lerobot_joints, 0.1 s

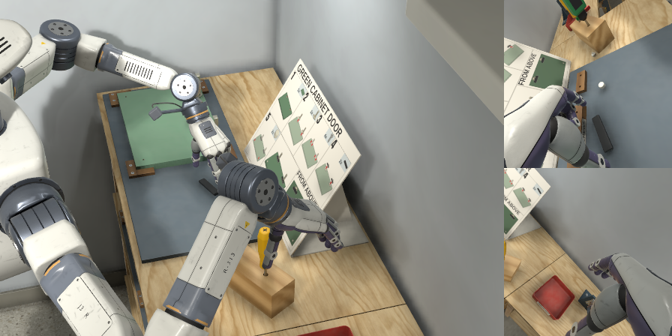R joints 10 83 27 115 84 -92 22, 435 -448 346, 0 0 -100, 100 0 0, 96, tips 15 -12 123, 21 106 124, 4 106 125, -13 107 122, -28 104 102. L joints 84 42 -102 84 119 -49 -58, 568 140 60, 0 0 -100, -10 99 0, 65, tips 15 8 124, 15 -101 125, 6 -44 74, -10 -40 66, -21 -40 59. Torso joints 699. Base. Camera -156 -1297 1328, 40 68 -61, 86 -51 0
{"right_j1.pos": 9.5, "right_j2.pos": 82.9, "right_j3.pos": 27.0, "right_j4.pos": 115.1, "right_j5.pos": 84.0, "right_j6.pos": -92.1, "right_j7.pos": 21.8, "right_grip.pos": 100, "right_thumb_x.pos": 14.9, "right_thumb_y.pos": -12.0, "right_thumb_z.pos": 123.1, "right_index_x.pos": 21.1, "right_index_y.pos": 105.6, "right_index_z.pos": 124.2, "right_middle_x.pos": 3.9, "right_middle_y.pos": 106.3, "right_middle_z.pos": 125.3, "right_ring_x.pos": -12.5, "right_ring_y.pos": 106.7, "right_ring_z.pos": 121.6, "right_little_x.pos": -28.2, "right_little_y.pos": 104.4, "right_little_z.pos": 102.2, "left_j1.pos": 83.9, "left_j2.pos": 42.2, "left_j3.pos": -102.0, "left_j4.pos": 83.9, "left_j5.pos": 119.2, "left_j6.pos": -48.6, "left_j7.pos": -57.8, "left_grip.pos": 68, "left_thumb_x.pos": 15.1, "left_thumb_y.pos": 7.8, "left_thumb_z.pos": 123.9, "left_index_x.pos": 15.0, "left_index_y.pos": -100.7, "left_index_z.pos": 125.0, "left_middle_x.pos": 6.4, "left_middle_y.pos": -43.9, "left_middle_z.pos": 74.3, "left_ring_x.pos": -9.8, "left_ring_y.pos": -39.8, "left_ring_z.pos": 66.1, "left_little_x.pos": -21.2, "left_little_y.pos": -39.6, "left_little_z.pos": 59.2, "t1.pos": 699.3, "forward.pos": 0.0, "left.pos": 0.0, "turn_left.pos": 0.0}

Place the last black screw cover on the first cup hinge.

{"right_j1.pos": 9.5, "right_j2.pos": 83.0, "right_j3.pos": 26.9, "right_j4.pos": 115.1, "right_j5.pos": 84.0, "right_j6.pos": -91.9, "right_j7.pos": 21.8, "right_grip.pos": 100, "right_thumb_x.pos": 14.9, "right_thumb_y.pos": -12.0, "right_thumb_z.pos": 123.1, "right_index_x.pos": 21.1, "right_index_y.pos": 105.6, "right_index_z.pos": 124.3, "right_middle_x.pos": 3.9, "right_middle_y.pos": 106.3, "right_middle_z.pos": 125.3, "right_ring_x.pos": -12.6, "right_ring_y.pos": 106.7, "right_ring_z.pos": 121.6, "right_little_x.pos": -28.2, "right_little_y.pos": 104.3, "right_little_z.pos": 102.2, "left_j1.pos": 80.6, "left_j2.pos": 41.6, "left_j3.pos": -101.2, "left_j4.pos": 81.8, "left_j5.pos": 119.4, "left_j6.pos": -47.4, "left_j7.pos": -60.5, "left_grip.pos": 57, "left_thumb_x.pos": 15.1, "left_thumb_y.pos": 1.0, "left_thumb_z.pos": 123.9, "left_index_x.pos": 15.0, "left_index_y.pos": -94.0, "left_index_z.pos": 124.9, "left_middle_x.pos": 6.4, "left_middle_y.pos": -43.9, "left_middle_z.pos": 74.4, "left_ring_x.pos": -9.9, "left_ring_y.pos": -39.9, "left_ring_z.pos": 65.5, "left_little_x.pos": -21.0, "left_little_y.pos": -39.6, "left_little_z.pos": 59.3, "t1.pos": 699.3, "forward.pos": 0.0, "left.pos": -0.1, "turn_left.pos": 0.0}
